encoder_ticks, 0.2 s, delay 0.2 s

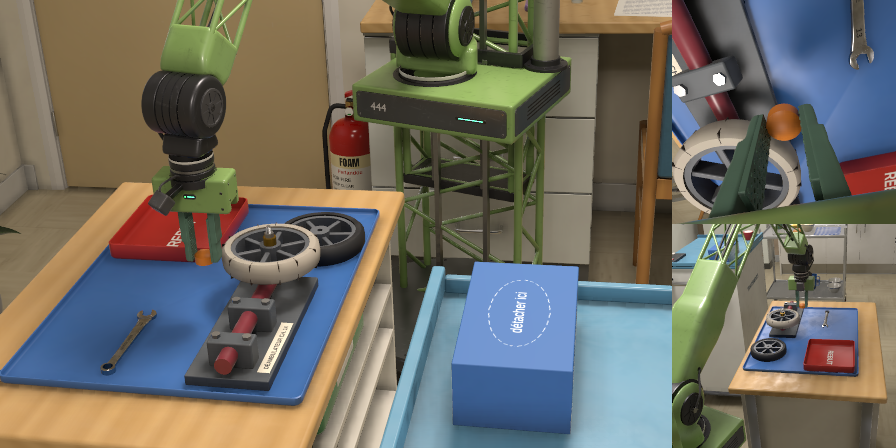R joints -4 46 93 0 41 -14, 922 56 845, 0 0 -100, 30 -95 0, 27. Torso joints 576. Base. Camera 2040 1010 1600, -75 -49 -44, -52 85 -6
2006,2569,3108,2050,2515,1888,27,576,0,0,2048

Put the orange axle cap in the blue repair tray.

2024,2642,3047,2050,2504,1865,1,576,0,0,2048
